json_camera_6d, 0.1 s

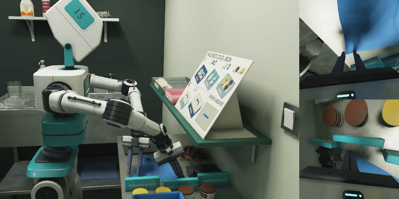R 147 357 1270, 44 86 28, -90 44 7, 2. L -75 342 1320, -10 99 -14, 98 7 -20, 33. Base. Camera 673, 1 -97 -24
{"right": {"position": [0.147, 0.357, 1.270], "rotation": [0.064, 0.276, -0.959, -0.897, 0.437, 0.066], "gripper": 0.002}, "left": {"position": [-0.075, 0.342, 1.320], "rotation": [0.188, 0.153, 0.970, 0.977, 0.067, -0.200], "gripper": 0.033}, "base": [0.000, 0.000, 0.000]}

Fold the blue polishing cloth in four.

{"right": {"position": [0.147, 0.357, 1.270], "rotation": [0.064, 0.276, -0.959, -0.896, 0.438, 0.066], "gripper": 0.000}, "left": {"position": [-0.076, 0.349, 1.322], "rotation": [0.188, 0.154, 0.970, 0.978, 0.066, -0.200], "gripper": 0.033}, "base": [0.000, 0.000, 0.000]}
